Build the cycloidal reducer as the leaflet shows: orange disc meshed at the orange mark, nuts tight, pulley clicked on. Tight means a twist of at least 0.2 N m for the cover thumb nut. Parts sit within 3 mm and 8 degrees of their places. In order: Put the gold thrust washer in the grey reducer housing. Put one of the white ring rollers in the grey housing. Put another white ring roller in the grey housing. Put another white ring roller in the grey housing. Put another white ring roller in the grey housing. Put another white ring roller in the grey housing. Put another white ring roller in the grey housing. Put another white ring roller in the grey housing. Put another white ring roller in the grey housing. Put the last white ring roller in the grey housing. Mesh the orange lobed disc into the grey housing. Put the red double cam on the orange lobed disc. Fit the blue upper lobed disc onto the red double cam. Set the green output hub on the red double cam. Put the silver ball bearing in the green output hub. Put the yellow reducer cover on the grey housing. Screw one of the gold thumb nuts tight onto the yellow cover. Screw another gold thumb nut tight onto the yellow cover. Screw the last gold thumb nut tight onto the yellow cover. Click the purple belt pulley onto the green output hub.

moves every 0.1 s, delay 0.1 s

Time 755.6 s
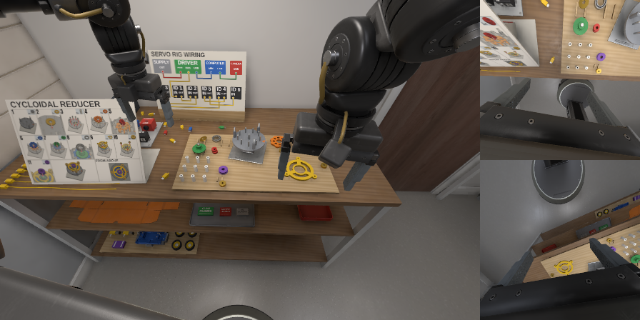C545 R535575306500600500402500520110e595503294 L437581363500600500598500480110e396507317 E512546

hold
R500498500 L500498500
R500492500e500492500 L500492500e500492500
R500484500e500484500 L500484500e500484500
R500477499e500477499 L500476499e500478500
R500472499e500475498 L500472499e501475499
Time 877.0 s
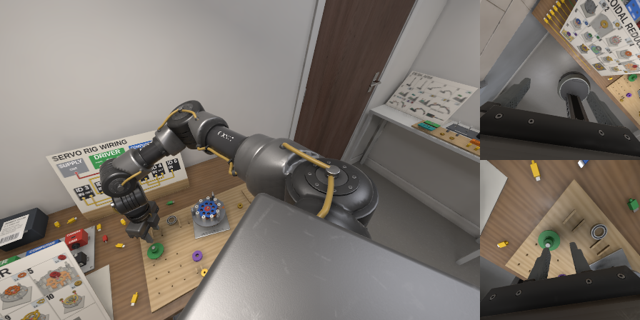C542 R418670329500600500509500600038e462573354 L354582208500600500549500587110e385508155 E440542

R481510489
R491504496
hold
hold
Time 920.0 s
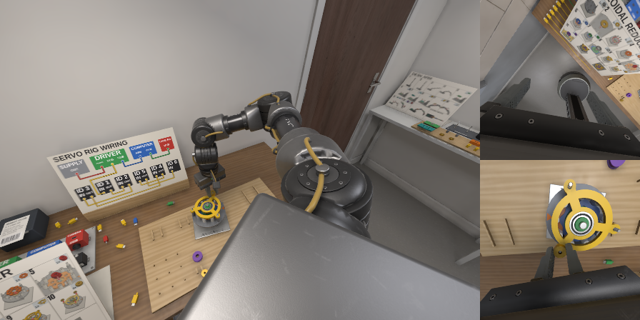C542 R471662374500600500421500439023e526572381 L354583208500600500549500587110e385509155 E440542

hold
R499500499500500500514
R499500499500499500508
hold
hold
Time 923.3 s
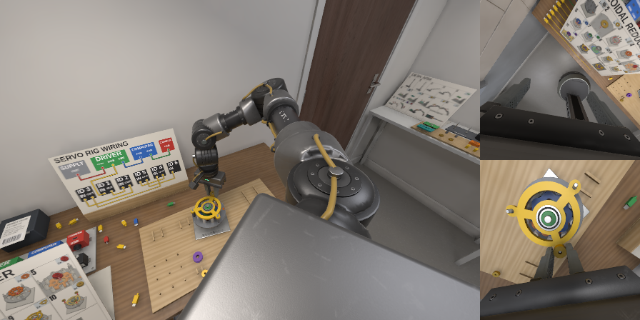C542 R471663374500600500404500528024e522563382 L354584208500600500549500587110e384510155 E440542

R500500499500501500500
R500500499500520500500
R500500499500544500500
R500500499500560500500e501503500
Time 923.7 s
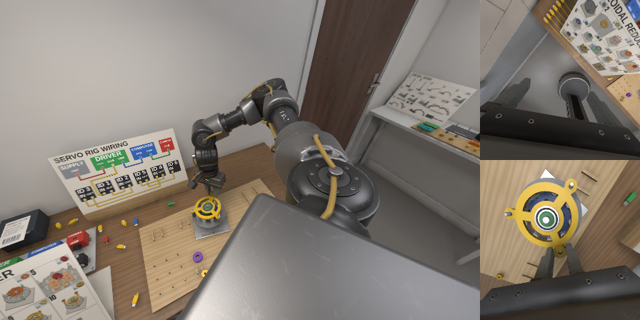C542 R470663374500600500415500553024e523564382 L354584208500600500549500587110e384510155 E440542

R500500499500564500500
R500500499500563500500
R501500499500563500500
R501500499500564500500e502504500
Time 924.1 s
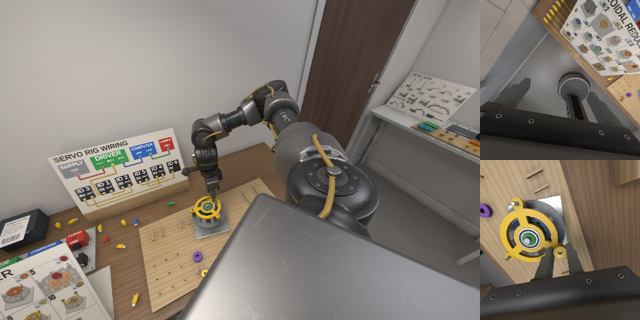C542 R470663374500600500488500599024e523565382 L354583208500600500549500587110e385509155 E440542

R501500499500564500500
R501500499500564500500
R501500499500564500500
R500500498500564500500e502501500
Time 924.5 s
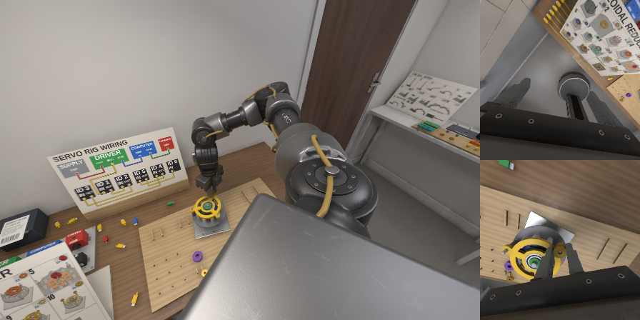C542 R471662374500600500569500572024e525566382 L354583208500600500549500587110e385509155 E440542

R500500498500564500500
R500500498500563500500
R500500498500564500500
R500500498500563500500
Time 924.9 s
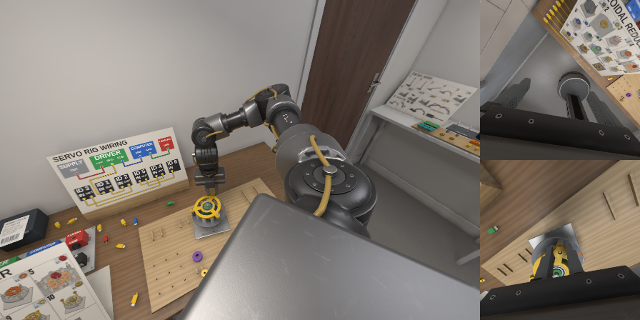C542 R471662374500600500600500492024e525567382 L354583208500600500549500587110e385509155 E440542

R500500498499564500500
R500500498499564500500e501501500
R500500498499564500500
R500500498500564500500
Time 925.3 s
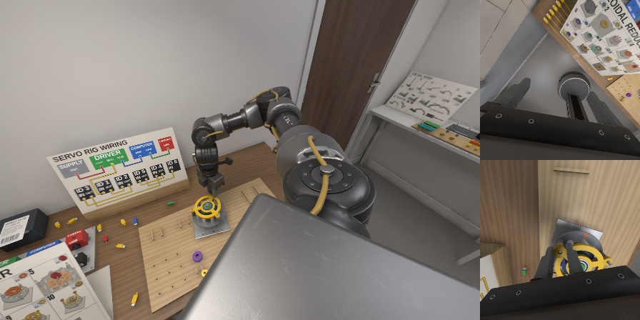C542 R471662374500600500556500417024e525568382 L354583208500600500549500587110e385509155 E440542

R499500498500564500500
R499500498499564500500
R499500499499564500500
R499500499500564500500e502501500
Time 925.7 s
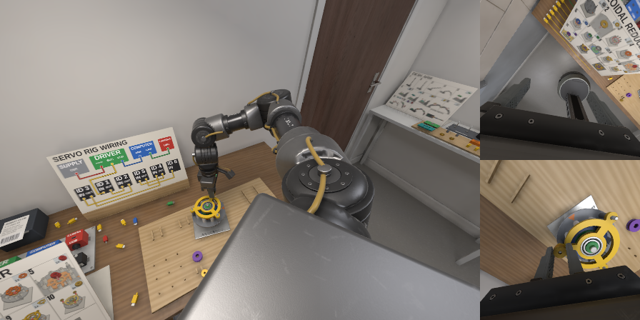C542 R471662374500600500471500404024e526571381 L354582208500600500549500587110e385509155 E440542

R499500499500562500500
R499500499500543500500
R499500499500520500500
hold
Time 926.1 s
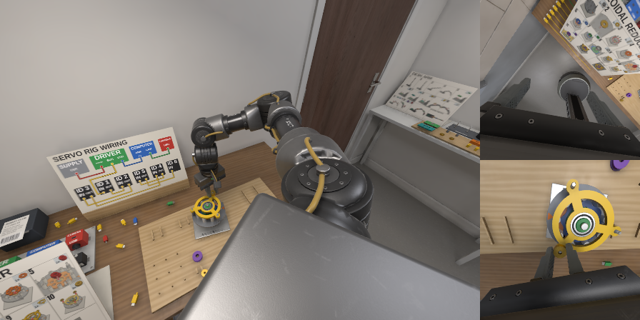C542 R471662374500600500421500439024e526571381 L354582208500600500549500587110e385509155 E440542

hold
R500500499500499500514
R500500499500499500508
hold
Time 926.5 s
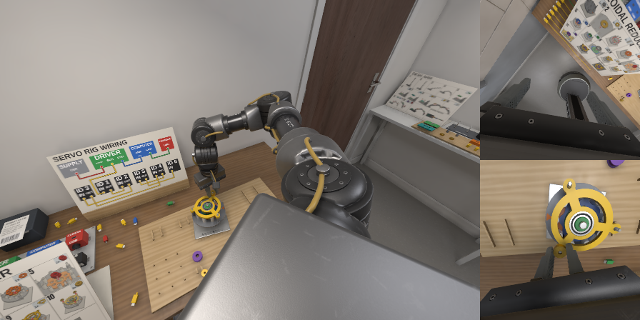C542 R471662374500600500421500439037e526571381 L354582208500600500549500587110e385509155 E440542

hold
R500500500500498500500
R500500500500480500500
R500500500500456500500
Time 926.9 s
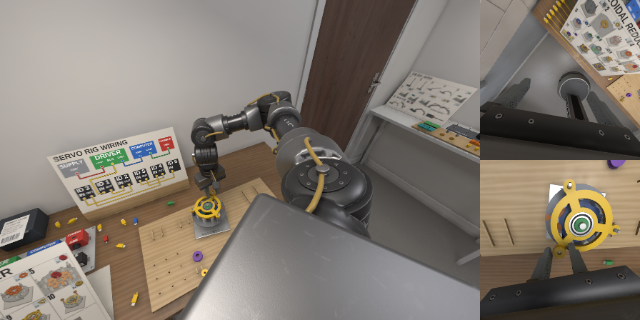C542 R471662374500600500427500431032e526571381 L354582208500600500549500587110e385509155 E440542

R500500500500441500500
R500500500500437500500e500493501
R500499500500437500500
R500499500500437500500
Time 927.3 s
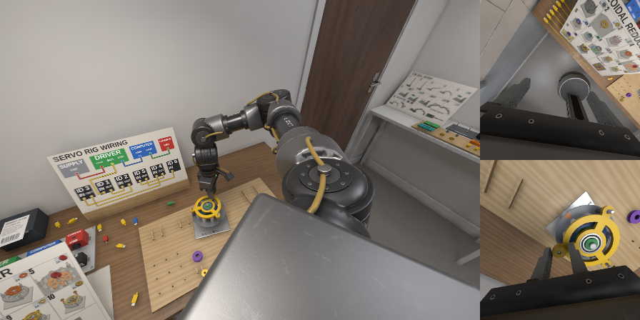C542 R470662374500600500503500400032e525570382 L354583208500600500549500587110e385509155 E440542

R501500500500436500500
R500500500500437500500
R500500500500436500500
R500500500500436500500e499493501
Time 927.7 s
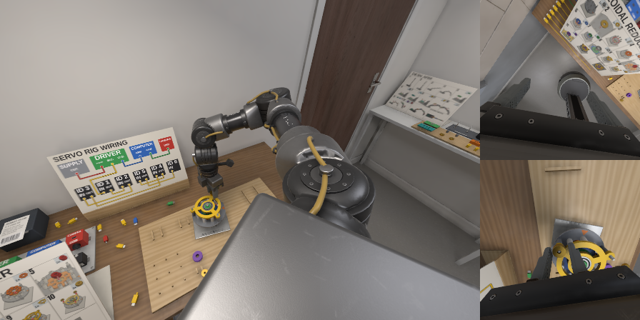C542 R471662374500600500580500440032e525569382 L354583208500600500549500587110e385509155 E440542

R500500500500437500500
R500499500500436500500
R500500500500437500500
R500500500500437500500
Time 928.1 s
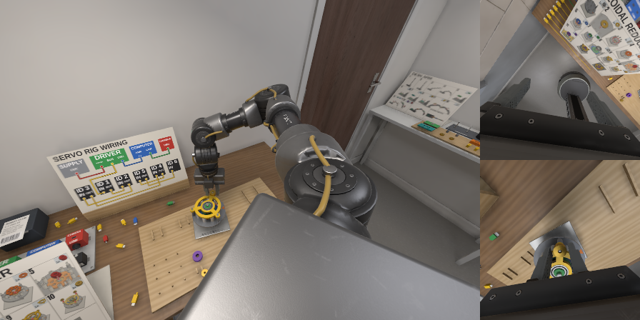C542 R471662374500600500597500525032e525567382 L354582208500600500549500587110e385509155 E440542

R500500500500437500500e497495500
R500500500500437500500
R500500500500437501500
R501500500500437500500
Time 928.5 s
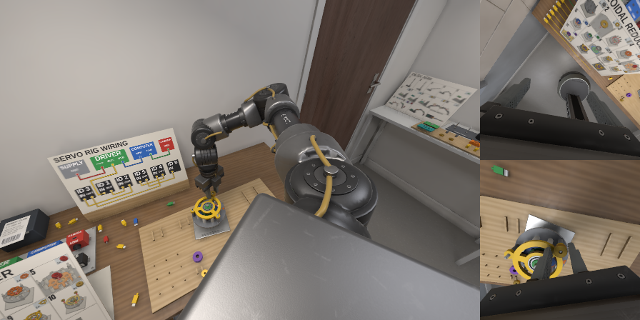C542 R471663374500600500542500591032e524566382 L354584208500600500549500587110e385509155 E440542

R500499500500437500500e499493501
R500500500500437500500
R500500500500437500500
R500499500500437500500
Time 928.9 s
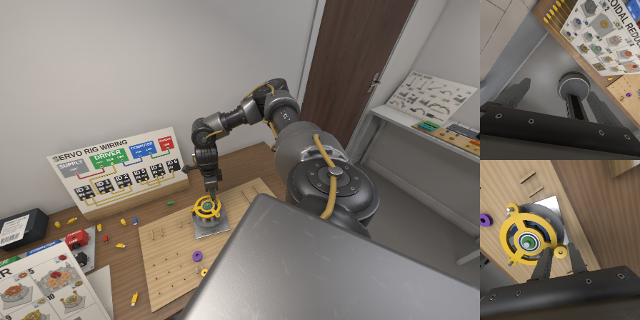C542 R471662374500600500456500590032e523563382 L354582208500600500549500587110e385509155 E440542

R500499500500437500500
R501500500500438500481e496494500
R501500500500456500500
R500500500500480500500
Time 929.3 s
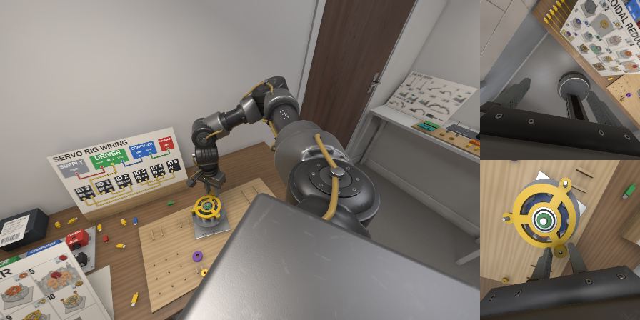C542 R471662374499600500404499529024e522562382 L354583208500600500549500587110e385509155 E440542

hold
R500500499499502500500
R500500499499520500500
R500500499500544499500
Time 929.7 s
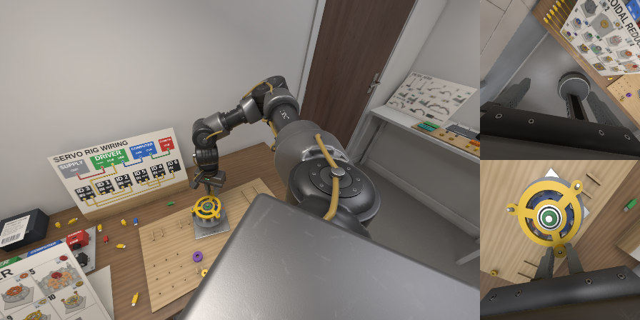C542 R471662374499600500407499537024e523562382 L354583208500600500549500587110e385509155 E440542

R500500499500559499500
R500500499500563500500
R500500499500563500500e502503500
R500500499499563500500
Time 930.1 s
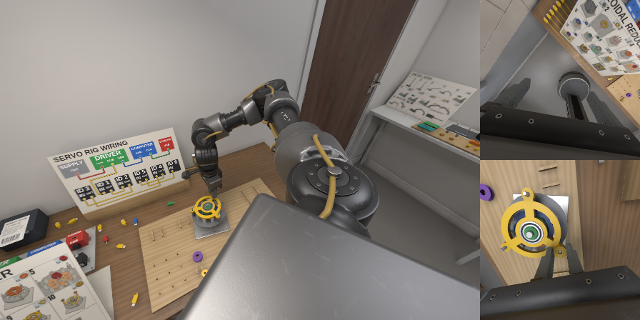C542 R471662374500600500466500594024e523564382 L354583208500600500549500587110e385509155 E440542

R501500499500564500500
R501500499500564500500
R501500499500564500500e503502500
R500500499500564500500
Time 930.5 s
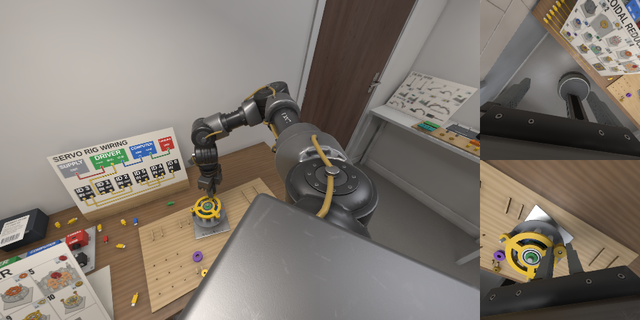C542 R471662374500600500552500585024e524565382 L354583208500600500549500587110e385509155 E440542

R500500498500563500500
R500501498500563500500
R500501498500563500500
R500501498500564500500e502502500
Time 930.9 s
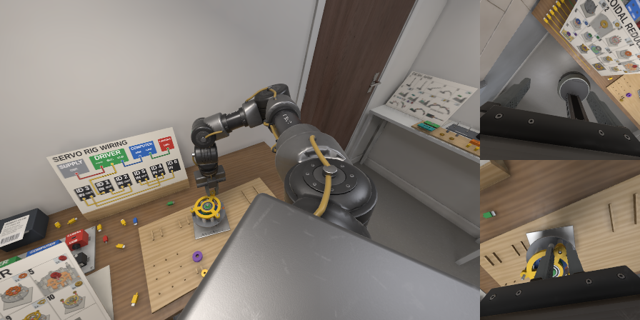C542 R470662374500600500599500514024e525567382 L354583208500600500549500587110e385509155 E440542

R500501498500564500500
R500501498500562500500
R500501498499553500500
R500501498499543501500
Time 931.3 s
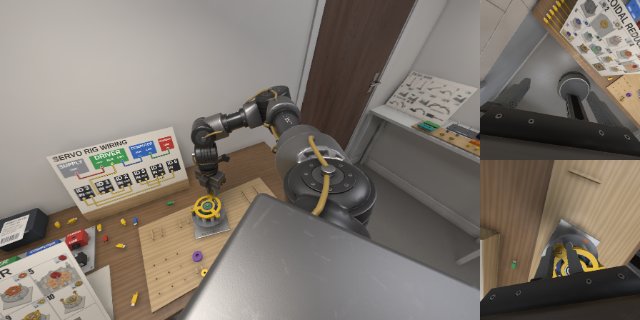C542 R471662374500600500571500430024e525568382 L354582208500600500549500587110e385509155 E440542

R500500498500535500500
R499500498500532500500
R499500498500532500500
R499500498500532500500e500499500
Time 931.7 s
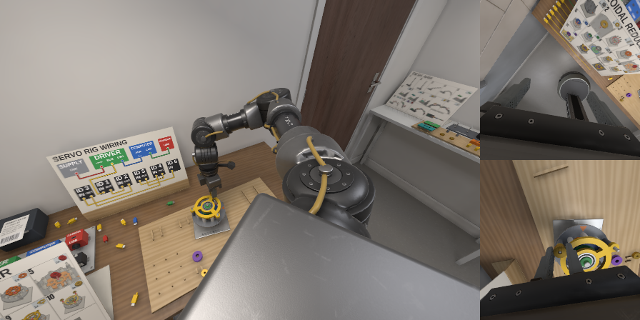C542 R471662374500600500538500407024e526570381 L354582208500600500549500587110e385509155 E440542

R499500499500532500500
R499500499500532500500
R499500499500526500500
R500500500500499500500
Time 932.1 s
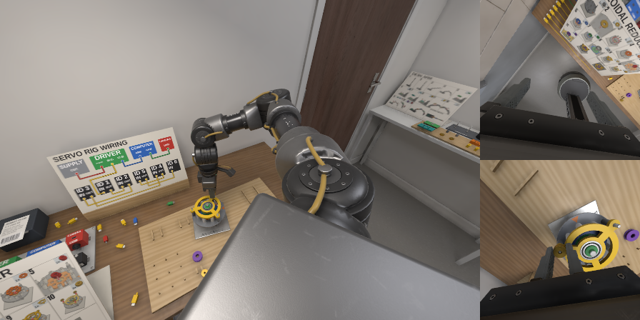C542 R471662374500600500497500400024e526570381 L354583208500600500549500587110e385509155 E440542

hold
hold
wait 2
R500500500500499500514
R500500500500499500506
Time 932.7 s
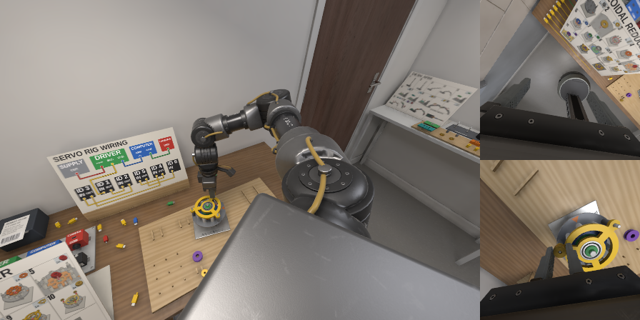C542 R471662374500600500507500400024e526570381 L354583208500600500549500587110e385509155 E440542

hold
hold
hold
hold
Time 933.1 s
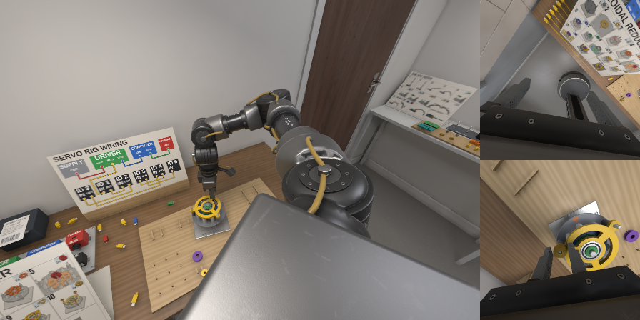C542 R471662374500600500507500400030e526570381 L354583208500600500549500587110e385509155 E440542

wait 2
R500490499
R500482497500498500505e502486502
R499479487500487500500e496480502
R500482474500475500504e493476502
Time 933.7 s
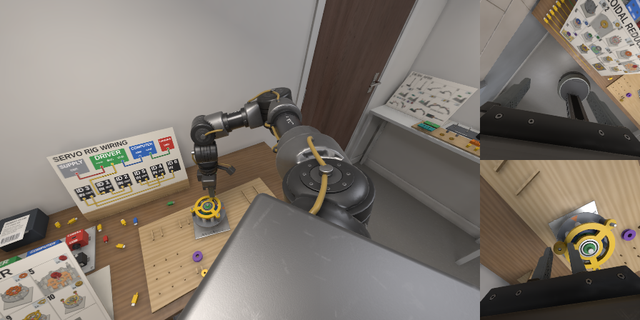C542 R471657373500600500510500400034e526565382 L354582208500600500549500587110e385509155 E440542

R499490462500463500500e488483501
R499498455500455500500
R499503452500452499500
R499506451499451499504e469499497
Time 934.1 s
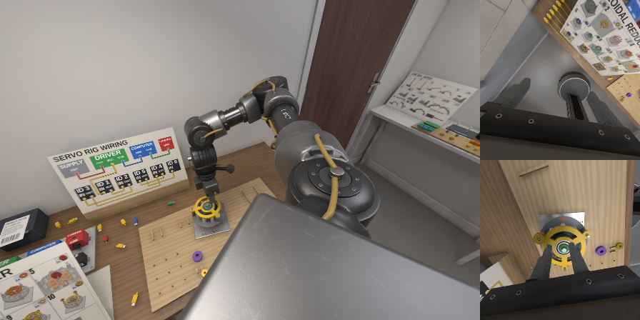C542 R470654355500600501567501426034e519562382 L354583208500600500549500587110e385509155 E440542

R499510452499451499500e465500496
R499514451499451500500e460508491
R499521451500452500500
R498527451500451500500
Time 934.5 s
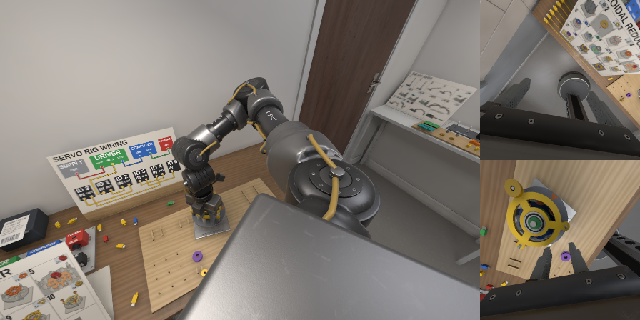C542 R470659338500600500597500477034e503565379 L354583208500600500549500587110e385509155 E440542

R499530451499451500500
R499530452499452500500
R499529454499454500500e458531473
R499526458500458501500
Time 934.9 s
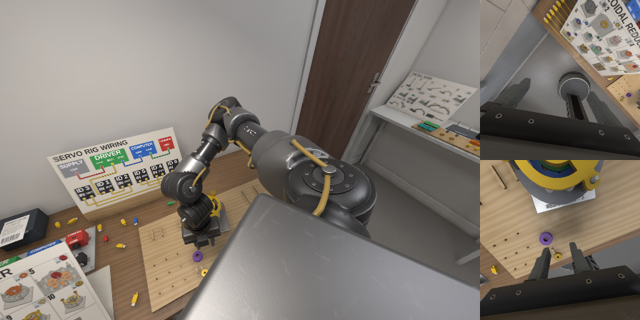C542 R470672316501600500586500551038e485579369 L354583208500600500549500587110e385509155 E440542

R499519469500469501500
R500512480500480500500
R500506492500491500500
hold
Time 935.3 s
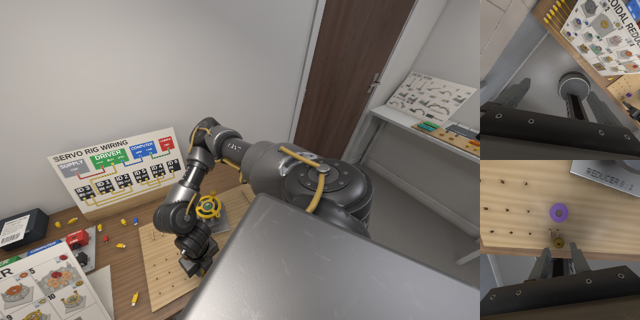C542 R470678307500600500566500575038e478586362 L354583208500600500549500587110e385509155 E440542

hold
R500500500500500500500
hold
R500502500
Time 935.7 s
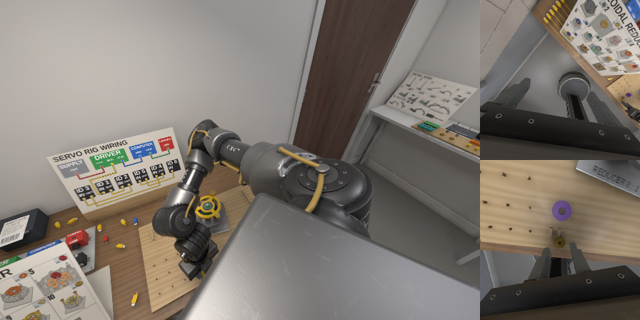C542 R470678307500600500565500576038e477586362 L354583208500600500549500587110e385509155 E440542

R500506500
R500512501
R500518501
R500518501
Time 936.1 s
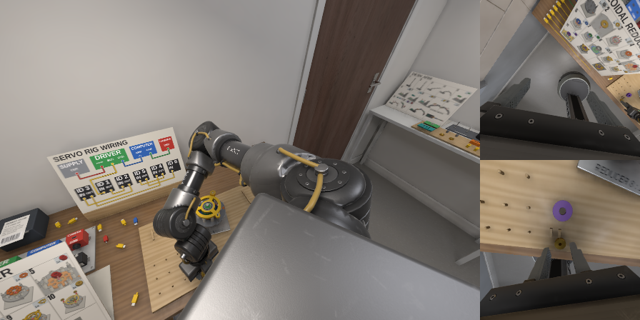C542 R469682307500600500565500576038e479589362 L354583208500600500549500587110e385509155 E440542

R501514500
R500508500500500500481
hold
hold
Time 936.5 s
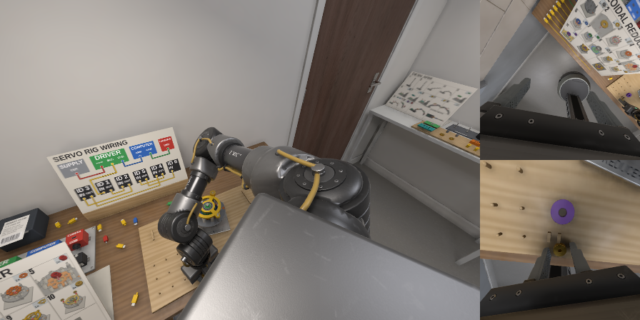C542 R470687307500600500565499576028e480592361 L354583208500600500549500587110e385509155 E440542

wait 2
R500500500500500500493
R500495500
R500487500
R498478505500493500500
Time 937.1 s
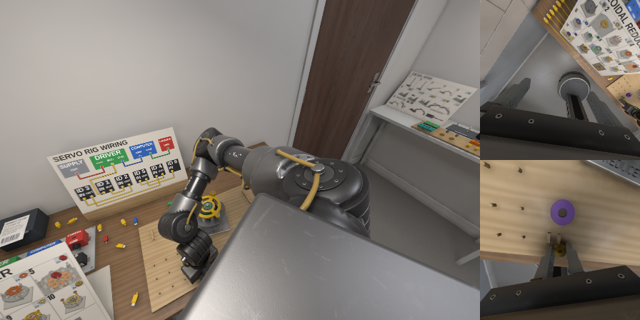C542 R469685307500600500565500576024e480590362 L354583208500600500549500587110e385509155 E440542

R496472513500482500500
R493471522500470500500e508467518
R490474529499461500500e515466519
R489477534500455500504
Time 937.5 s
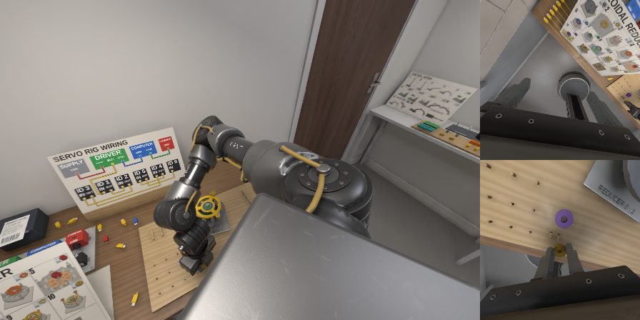C542 R467675313500600500540500592024e483579368 L354583208500600500549500587110e385509155 E440542

R489477536500452500500
R489477535500452500500
R488477535500453500500
R488477535500452500500
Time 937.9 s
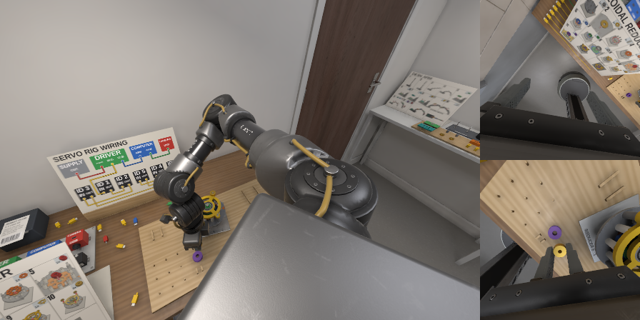C542 R463666327500600500476500597024e492568374 L354583208500600500549500587110e385509155 E440542

R489478535500452500500e516473508
R489480535500452500500e514476506
R489484535500452500500
R489490534500453500500
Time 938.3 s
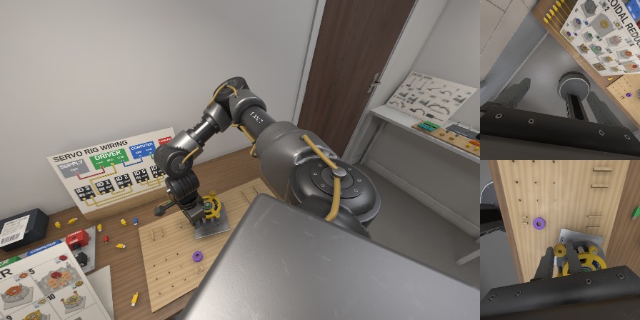C542 R458657341500600500421500561024e498558378 L354583208500600500549500587110e385509155 E440542

R489498532501457500500
R491504526501464500500
R494505518500475500500
R497503510500486500500
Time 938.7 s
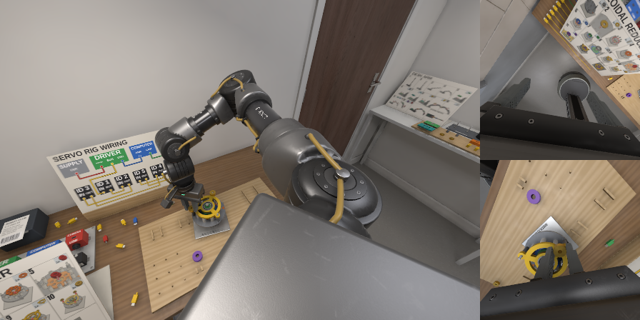C542 R453656353500600500400500510024e500557378 L354582208500600500549500587110e385509155 E440542

hold
hold
R501500499500499500500
hold
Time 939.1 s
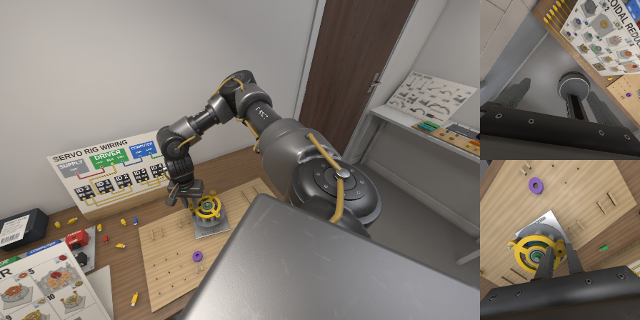C542 R453657355500600500400500502024e500557378 L354582208500600500549500587110e385509155 E440542

R500500500
hold
R499501500
R499502501
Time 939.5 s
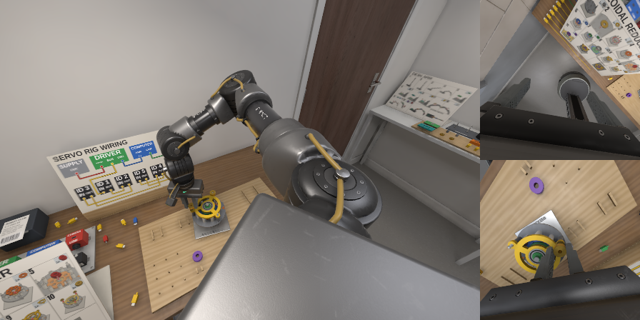C542 R453657355500600500400500501024e500557378 L354582208500600500549500587110e385509155 E440542

R500503501
R500504500
R500505500
R500505500
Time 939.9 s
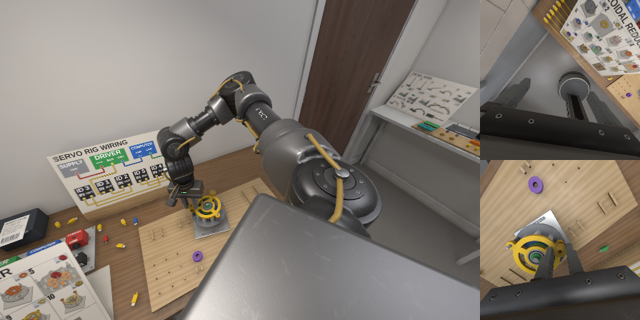C542 R453659355500600500400500501024e500558378 L354582208500600500549500587110e385509155 E440542

R500505500
R500504500
R500503500
R500501500
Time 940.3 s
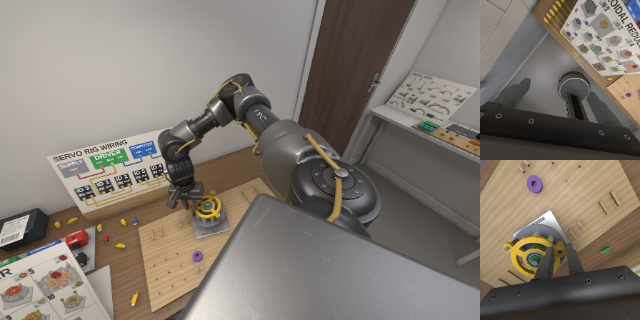C542 R453660355500600500400500501024e499559378 L354582208500600500549500587110e385509155 E440542

hold
hold
R500501500500525500490e500500500
R500501500500550500500
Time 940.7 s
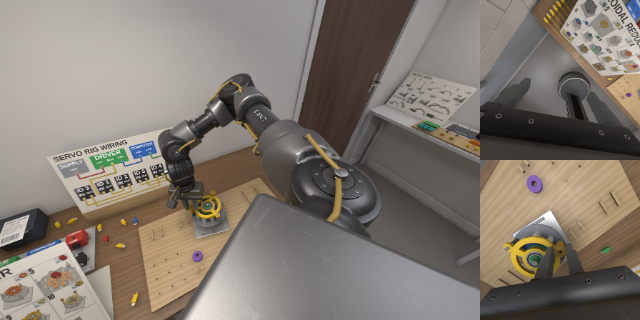C542 R453660355500600500401500512024e499560378 L354583208500600500549500587110e385509155 E440542

R500501500500562500500
R500501500500563500500
R500501500500564500500
R500501500501564500500e501506500
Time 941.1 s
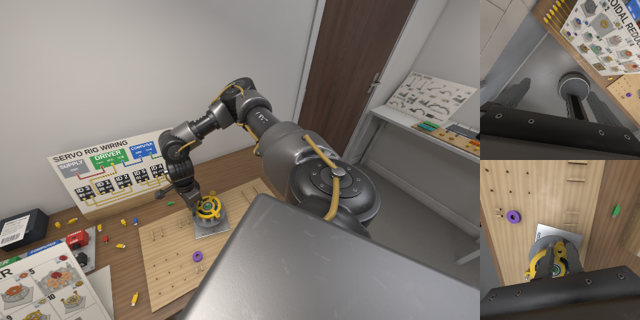C542 R453661355500600500446500584024e501563378 L354583208500600500549500587110e385509155 E440542

R500501500501564500500
R500501500500563500500
R500501500500563500500
R500501500500564500500e502505500
